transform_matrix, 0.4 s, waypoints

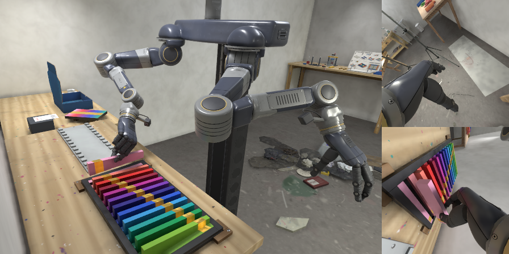R 462 7 941, 69 0 -72, -1 100 -1, 3, tips 15 34 124, 17 58 125, 6 45 62, -10 42 56, -22 42 51. L 91 571 999, 4 -4 -100, -4 -100 4, 96, tips 15 12 123, 21 -106 124, 4 -106 125, -13 -107 122, -28 -104 102. Base. Camera 730 743 1371, -59 -71 -38, -78 62 3
right matrix: -0.721 -0.005 0.693 0.462 -0.008 1.000 -0.001 0.007 -0.693 -0.007 -0.721 0.941; gripper: 0.003; thumb: 0.015 0.034 0.124; index: 0.017 0.058 0.125; middle: 0.006 0.045 0.062; ring: -0.010 0.042 0.056; little: -0.022 0.042 0.051
left matrix: 0.999 -0.036 0.037 0.091 -0.034 -0.998 -0.044 0.571 0.038 0.043 -0.998 0.999; gripper: 0.096; thumb: 0.015 0.012 0.123; index: 0.021 -0.106 0.124; middle: 0.004 -0.106 0.125; ring: -0.013 -0.107 0.122; little: -0.028 -0.104 0.102
base: 0.000 0.000 0.000

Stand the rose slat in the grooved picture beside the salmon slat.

right matrix: -0.723 -0.005 0.691 0.461 -0.003 1.000 0.004 0.010 -0.691 0.001 -0.723 0.915; gripper: 0.000; thumb: 0.016 0.043 0.121; index: 0.018 0.049 0.122; ring: -0.011 0.043 0.055; little: -0.021 0.041 0.052
left matrix: 0.999 -0.036 0.037 0.091 -0.034 -0.998 -0.043 0.570 0.038 0.042 -0.998 0.999
